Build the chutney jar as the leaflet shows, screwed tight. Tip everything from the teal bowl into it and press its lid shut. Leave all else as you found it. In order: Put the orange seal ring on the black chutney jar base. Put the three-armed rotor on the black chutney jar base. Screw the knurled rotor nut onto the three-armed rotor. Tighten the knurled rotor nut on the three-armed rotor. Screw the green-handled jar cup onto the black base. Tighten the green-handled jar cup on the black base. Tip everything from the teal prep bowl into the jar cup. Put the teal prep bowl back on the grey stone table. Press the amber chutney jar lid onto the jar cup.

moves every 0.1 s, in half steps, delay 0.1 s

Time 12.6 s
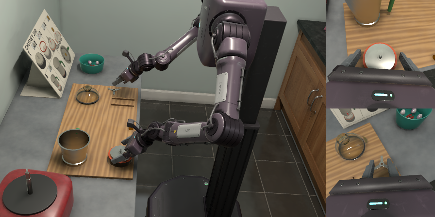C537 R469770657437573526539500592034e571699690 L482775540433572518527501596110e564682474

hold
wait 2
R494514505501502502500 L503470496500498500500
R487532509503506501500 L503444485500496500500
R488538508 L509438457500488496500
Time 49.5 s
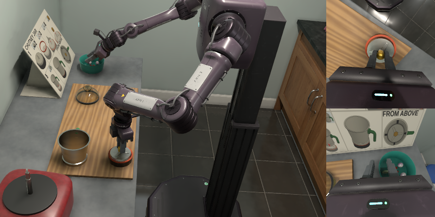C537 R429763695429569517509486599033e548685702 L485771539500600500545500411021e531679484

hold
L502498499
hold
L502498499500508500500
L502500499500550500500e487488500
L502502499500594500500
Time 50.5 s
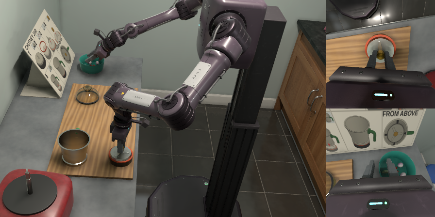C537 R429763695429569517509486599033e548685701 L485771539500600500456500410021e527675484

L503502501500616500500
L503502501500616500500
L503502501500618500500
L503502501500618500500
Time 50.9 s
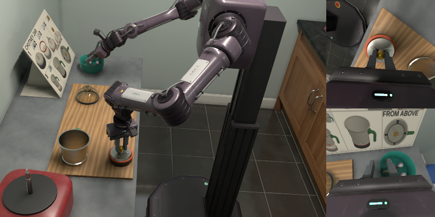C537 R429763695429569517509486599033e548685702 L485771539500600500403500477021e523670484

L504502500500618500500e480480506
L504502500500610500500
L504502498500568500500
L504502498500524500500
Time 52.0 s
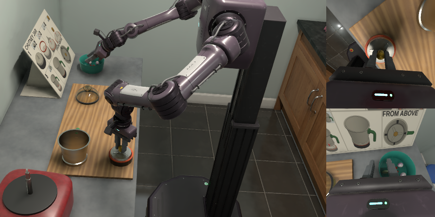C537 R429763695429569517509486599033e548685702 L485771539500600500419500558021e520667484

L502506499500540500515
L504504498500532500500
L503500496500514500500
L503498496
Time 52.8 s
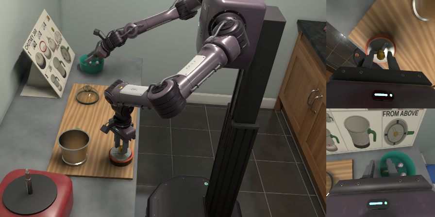C537 R429763695429569517509486599033e548685702 L485771539500600500432500573036e520666484

hold
L500468500
L500434500500498500500
L496416497500486500500
L490414494503470501500
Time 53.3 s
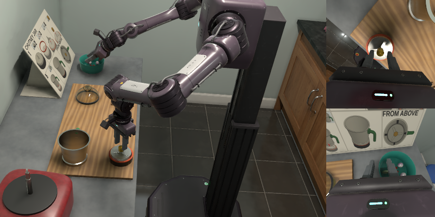C537 R429763695429569517509486599033e548685702 L484762539500600500430500572036e521661481

L478440489503442501500
L469472487502418499500e496492500
L463492485504406498500e494500505
L460496484504402500497
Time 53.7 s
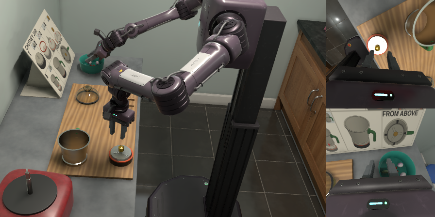C537 R429763695429569517509486599033e548685702 L479751537499600502405499530036e521659480

L463500485504400500500
L463500485504400500500
L462498483504402500500
L462498483506402499497
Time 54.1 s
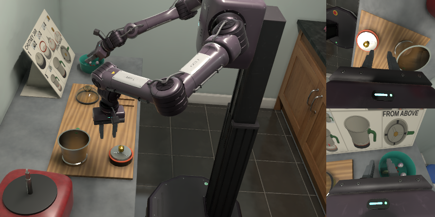C537 R429763695429569517509486599033e548685702 L470751534498600504410500456033e521662481

L462500483505400497500
L460500484505400497500e490506512
L461498486508402498500
L461498486508402498500
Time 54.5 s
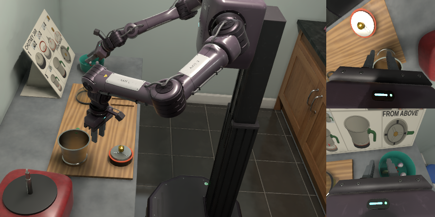C537 R429763695429569517509486599033e548685702 L460751531496600506465504406032e520664483

L465500484507402496500
L462498483507404496500
L466500486509412495500
L471502488507426496500
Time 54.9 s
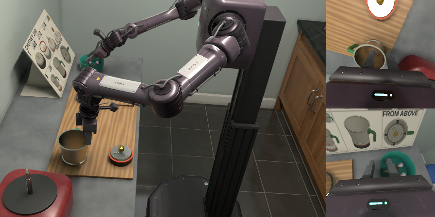C537 R429763695429569517509486599033e548685702 L452751527494599508537510407032e518667486

L482508491504448498500
L491510496502470499500
L499506498503486501500
hold
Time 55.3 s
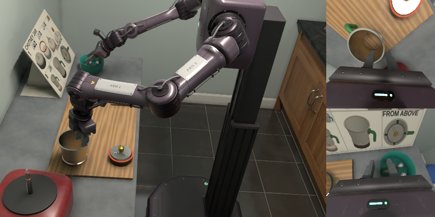C537 R429763695429569517509486599033e548685702 L448753526493599509566511426032e518669488

hold
L502498499
L502502499
L503522501498502501500
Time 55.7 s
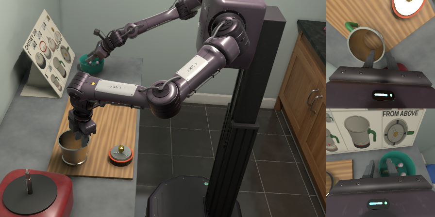C537 R429763695429569517509486599033e548685702 L448753526492599509567512426032e518669488

L506542499498504501500
L505550497
L504550498e491512518
L503542501
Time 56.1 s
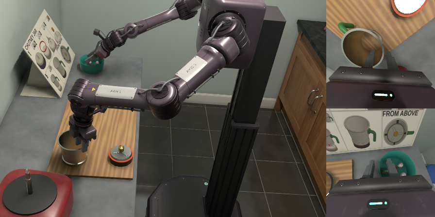C537 R429763695429569517509486599033e548685702 L448762526492599508565511425032e518672490

L502528499500500500500
L504514498
hold
hold
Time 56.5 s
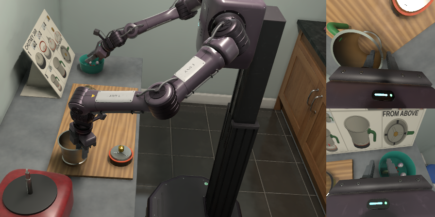C537 R429763695429569517509486599033e548685702 L448768526493599508565511425032e517673492

L502498499500500500468
hold
hold
hold
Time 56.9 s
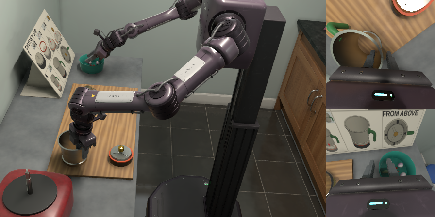C537 R429763695429569517509486599033e548685702 L448768526493599508565511425019e517673492

hold
hold
hold
L504502498
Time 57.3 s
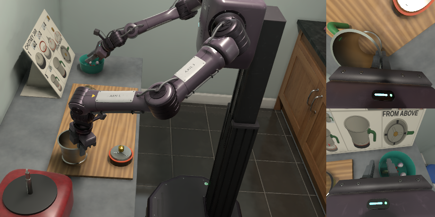C537 R429763695429569517509486599033e548685702 L448767526492599509565512425004e517673491

hold
hold
L504474498
L504444498
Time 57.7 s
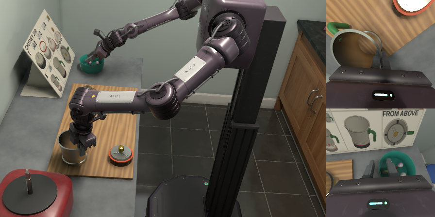C537 R429763695429569517509486599033e548685702 L449766526493599508565511425004e518672491

L499416503
L509406500501502502500
L530412501501508502500
L555430501500514500500e524466459
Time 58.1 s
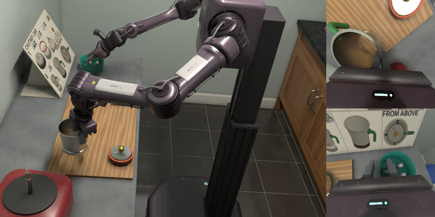C537 R429763695429569517509486599033e548685702 L451748526492599508563511423004e520667485

L580462502502520499500e534466453
L596486503502524499500e546480454
L600498503502524499500e552488457
L600500503502524499500
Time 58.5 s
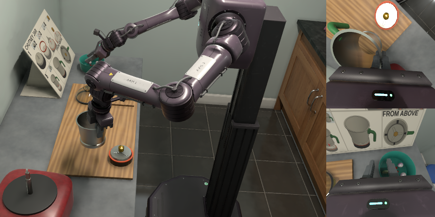C537 R429763695429569517509486599033e548685702 L470743526494599509550511414004e530661474

L596502503502524499500
L585504504502522499500
L562514502500516500500
L535520502501508502500
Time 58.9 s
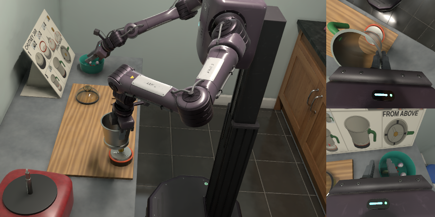C537 R429762695429569517509486599033e548685702 L487745527496599510535511407004e539659468

L516514501503504501500
hold
hold
hold
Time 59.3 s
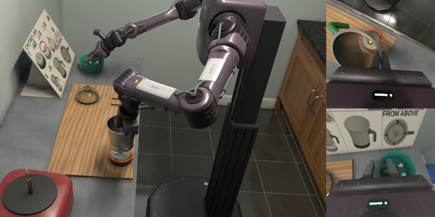C537 R429763694429569517509486599033e548685701 L489747527496599511534511406004e541659468

L503520501504500500500
L503540501
L504538500504500500500
L500526500504500500500
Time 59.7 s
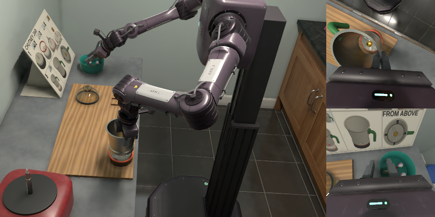C537 R429763695429569517509486599033e548685702 L489754527496599513534513407004e541661468

L502522499
L503520501
L503518501
L503514501
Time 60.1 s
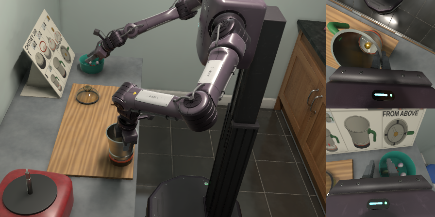C537 R429763695429569517509486599033e548685702 L489759527497599513534514407004e541663469

hold
L504502498
L502502499
hold
L502502499502502499500
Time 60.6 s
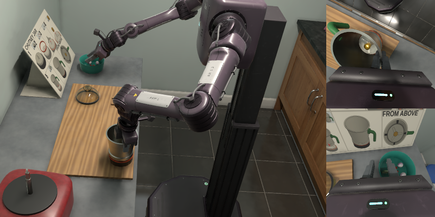C537 R429763695429569517509486599033e548685701 L489759527496599514533514407004e541664469

L494502496502516499500
L487504496502536499500
L476504497500558500500
L469504500500574500500e448502526
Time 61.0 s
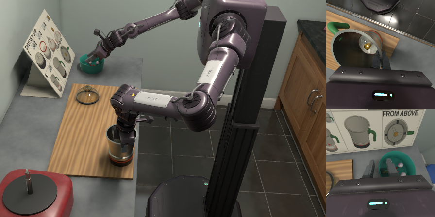C537 R429763695429569517509486599033e548685701 L487759527499599515515515402004e538664471

L464504505500582500500e444502531
L465504511500582500500
L468504516500582500500
L471504522501582502500
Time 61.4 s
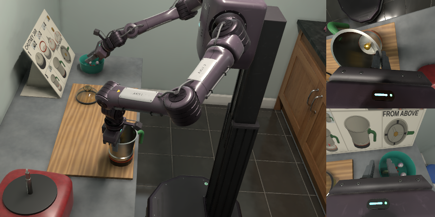C537 R429763695429569517509486599033e548685701 L479760528508599512456515412004e526665478

L475504526501582502500
L479504529501582502500
L483504533501584502500e447490550
L489504535501582502500e445480551
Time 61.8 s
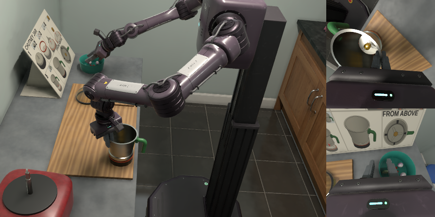C537 R429763695429569517509486599033e548685702 L473760534513599506412514455004e515664488

L496504536501582502500e456482545
L501504538501582502500e461490547
L508504537501582502500
L514504536501582502500
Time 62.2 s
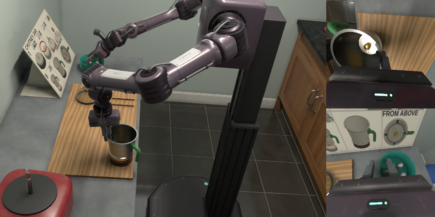C537 R429763695429569517509486599033e548685702 L472760542514599497402514516004e507660496

L519504533501584502500
L523504531500584500500
L527504527500582500500
L532504524501582502500
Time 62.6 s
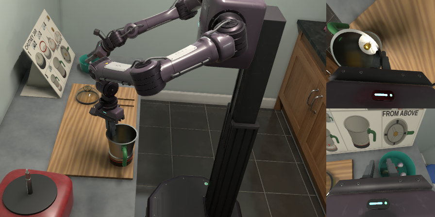C537 R429763695429569517509486599033e548685702 L476760549509599489431514571004e504658501

L536504518503584501500e491486509
L539504511502584499500
L541504506500582500500
L540504500500582500500
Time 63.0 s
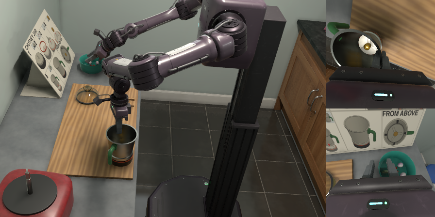C537 R429763695429569517509486599033e548685702 L483760553501599486486514598004e503655501

L541504492502582499500
L540504486502582499500
L539504480500584500500
L535504475500582500500
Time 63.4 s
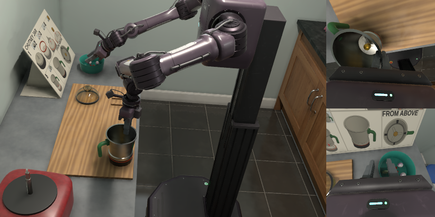C537 R429763695429569517509486599033e548685702 L491760551492599488547514587004e505651496

L530504471499582498500
L527504466499582498500
L524504463499582498500e542496447
L517504460499582498500e554504443
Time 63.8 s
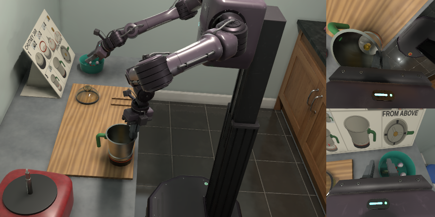C537 R429763695429569516509486599033e548685702 L496760546486599496589514543004e512648485

L510504459499582498500e557502444
L506504459497580499500e550498457
L501504463498568501500
L499504471497552499526
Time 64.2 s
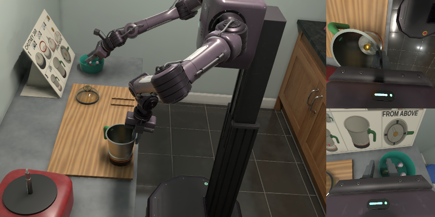C537 R429763695429569517509486599033e548685701 L498760538486599505598515484004e524647474

L500502482497528499500
L502500490497510499500
hold
hold
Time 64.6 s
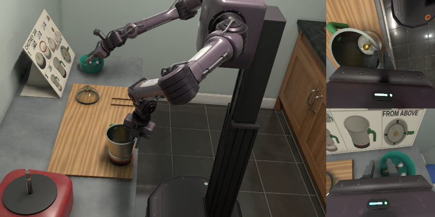C537 R429763695429569517509486599033e548685701 L497760535488599507593514466029e525646473

hold
hold
hold
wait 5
L502470499
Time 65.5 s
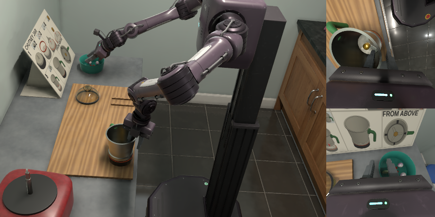C537 R429763695429569517509486599033e548685701 L497760535488599506593514466030e525646473

L502442499500494500500
L497442499504468498500
L494460496508440494500
L488480495509422491500
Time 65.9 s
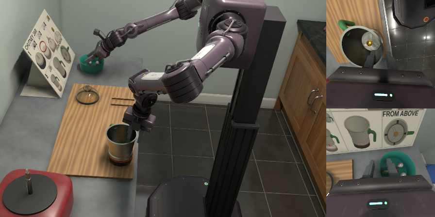C537 R429763695429569517509486599033e548685701 L497750535488599506597513482030e529642471

L487494493511410490500e496502505
L488500495511406490500
L488500495510404488500
L489498497508404489500
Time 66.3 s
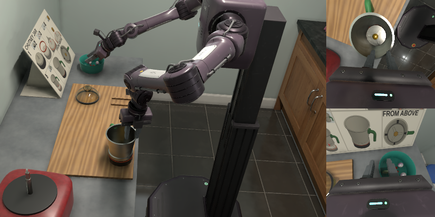C537 R429763695429569517509486599033e548685702 L493749534491599507588504548030e528643471

L489498497508404489500
L488500495508406489500
L488500495506406490500e492506506
L488500495506404490500e492504506
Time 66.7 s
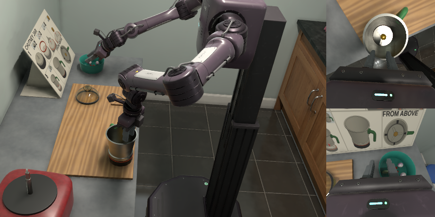C537 R429763695429569517509486599033e548685702 L491749533495600508533495594030e528645471

L487498496506404490500e494506505
L488498495505404488500
L490500494503404487500
L490500494503406487500
